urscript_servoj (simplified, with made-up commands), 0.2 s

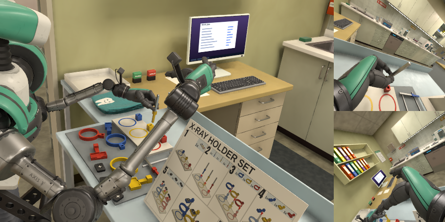R joints 60 34 -19 94 -77 53 -142, 559 -81 1292, -13 98 -16, 94 18 28, 96, tips 15 -12 123, 21 106 124, 4 106 125, -13 107 122, -28 104 102. L joints 1 29 15 113 62 -45 45, 542 282 981, 46 -79 -39, -87 -49 -4, 0, tips 15 -39 124, 16 -57 125, 7 -45 62, -11 -42 56, -22 -42 51. Torso joints 268. Base. Camera 295 -970 1614, 21 87 -45, 98 -20 8
right: servoj([1.0471, 0.6000, -0.3398, 1.6387, -1.3525, 0.9168, -2.4828])
right: rq_move(0)
right: set_thumb([0.015, -0.012, 0.123])
right: set_index([0.021, 0.106, 0.124])
right: set_middle([0.004, 0.106, 0.125])
right: set_ring([-0.013, 0.107, 0.122])
right: set_little([-0.028, 0.104, 0.102])
left: servoj([0.0166, 0.5105, 0.2620, 1.9809, 1.0841, -0.7857, 0.7871])
left: rq_move(255)
left: set_thumb([0.015, -0.039, 0.124])
left: set_index([0.016, -0.057, 0.125])
left: set_middle([0.007, -0.045, 0.062])
left: set_ring([-0.011, -0.042, 0.056])
left: set_little([-0.022, -0.042, 0.051])
set_torso([0.268])
set_base([0.000, 0.000, 0.0000])

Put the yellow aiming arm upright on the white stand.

left: servoj([-0.0156, 0.4837, 0.3469, 1.8722, 1.3834, -0.7290, 0.5814])
left: set_thumb([0.017, -0.050, 0.120])
left: set_index([0.018, -0.046, 0.121])
left: set_middle([0.006, -0.045, 0.062])
left: set_ring([-0.011, -0.043, 0.056])
left: set_little([-0.022, -0.042, 0.050])
set_base([0.000, 0.000, 0.0002])
